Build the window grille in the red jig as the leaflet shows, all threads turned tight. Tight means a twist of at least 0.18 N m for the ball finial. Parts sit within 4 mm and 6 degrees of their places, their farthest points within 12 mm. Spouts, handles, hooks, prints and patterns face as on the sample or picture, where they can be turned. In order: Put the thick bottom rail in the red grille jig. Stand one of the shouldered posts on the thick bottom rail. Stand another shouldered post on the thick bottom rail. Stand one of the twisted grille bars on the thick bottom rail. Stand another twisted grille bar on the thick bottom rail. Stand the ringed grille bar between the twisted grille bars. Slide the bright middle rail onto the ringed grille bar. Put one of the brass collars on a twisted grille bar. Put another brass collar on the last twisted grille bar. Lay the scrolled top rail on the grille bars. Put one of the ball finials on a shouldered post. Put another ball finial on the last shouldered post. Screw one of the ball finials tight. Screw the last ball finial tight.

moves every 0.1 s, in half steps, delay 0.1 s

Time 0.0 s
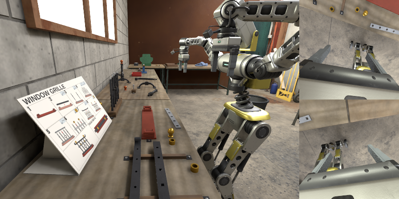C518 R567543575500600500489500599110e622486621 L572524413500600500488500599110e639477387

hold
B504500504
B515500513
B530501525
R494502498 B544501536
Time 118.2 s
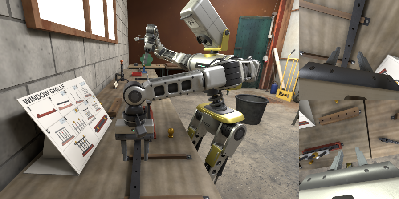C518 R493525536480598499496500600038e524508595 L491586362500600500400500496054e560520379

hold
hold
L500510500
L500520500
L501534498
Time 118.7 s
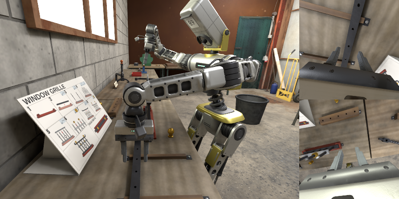C518 R493525536480598499496500600038e524508595 L491587362500600500400500496054e560520379

L501546496
L501550496
L499546496
L501536498
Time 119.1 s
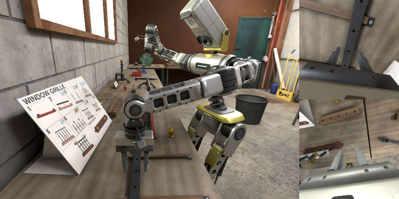C518 R493525536480598499496500600038e524508595 L491596361500600500400500496054e559525380

L500524500
L500510500
hold
hold
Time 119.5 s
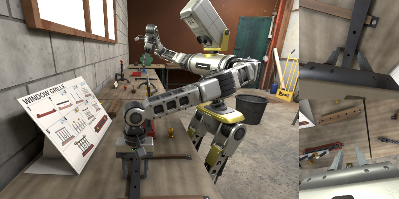C518 R493525536480598499496500600038e524508595 L491601361500600500400500496054e558528381

L500500500500500500460
L500500500500500500460
L500500500500500500460
L498500499500500500473
hold
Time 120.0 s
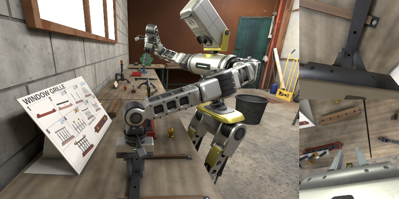C518 R493525536480598499496500600038e524508595 L491601361500600500400500496028e558528381

hold
L500500500
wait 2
L500486500
L499472504
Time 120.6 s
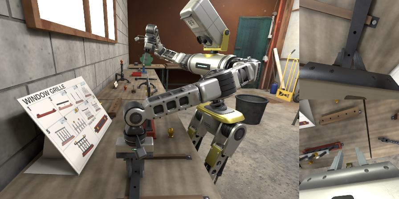C518 R493525536480598499496500600038e524508595 L491601361500600500400500496028e558528381

L500446515
L498430531
L499416550
L499412567e513444492
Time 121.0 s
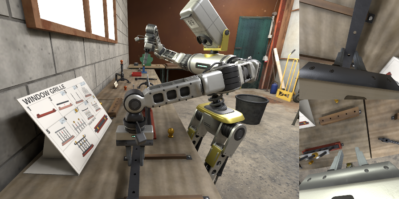C518 R493525536480598499496500600038e524508595 L491588367500600499400500496028e561520378

L498414577e511442499
L499420582e504448506
L498424584502500501500e499454510
L498426585
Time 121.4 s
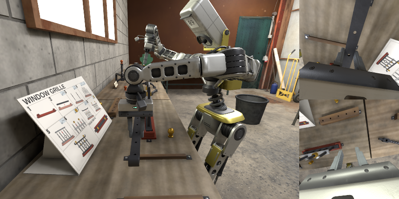C518 R493525536480598499496500600038e524508595 L490571384500600499400500496028e562509379

L498428585
L497430587
L498432590
L500434592
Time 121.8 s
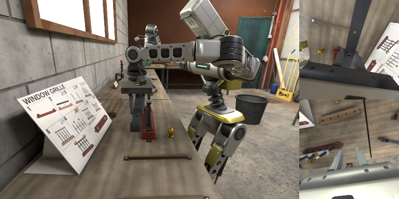C518 R493525536480598499496500600038e524508595 L490559400500600500400500496028e560503382

L498438592
L497442594
L497444596
L498446598e476466555
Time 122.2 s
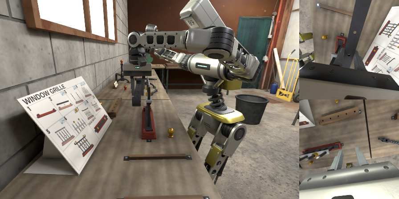C518 R493525536480598499496500600038e524508595 L489545423500600500400500496028e555495393

L497450600e476468562
L497454600e475474565
L499462602e476480568
L499466602e475484572
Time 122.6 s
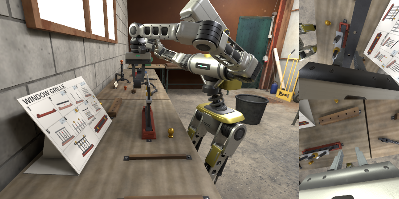C518 R493525536480598500496500600038e524508595 L489536444500600500400500496028e550489407

L497476600e479490573
L497484589e482494570
L498490565e487498553
L500494540e492500531
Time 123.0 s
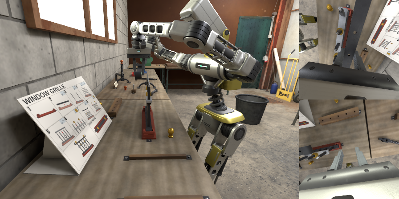C518 R493525536480598499496500600038e524508595 L488533463500600500400500496028e546488421

L501496517e496500513
L501496504500500500500e501498504
L500496500
hold
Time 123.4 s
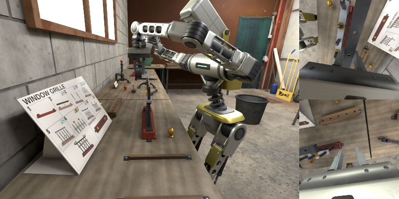C518 R493525536480598499496500600038e524508595 L488533465500600500400500496028e545488422

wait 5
L502496501
hold
hold
hold
L513498500
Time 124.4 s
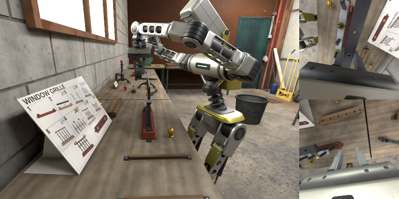C518 R493525536480598499496500600038e524508595 L488533465500600500400500496028e545488422

L525500500
L537500502
L544502501
L542506501
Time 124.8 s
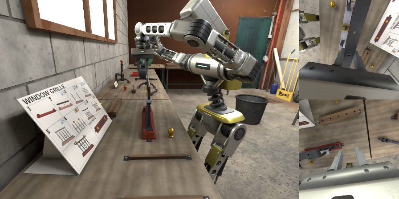C518 R493525536480598499496500600038e524508595 L495534466500600500400500496028e548486417

L535510501
L523516501
L510520501
L503520499
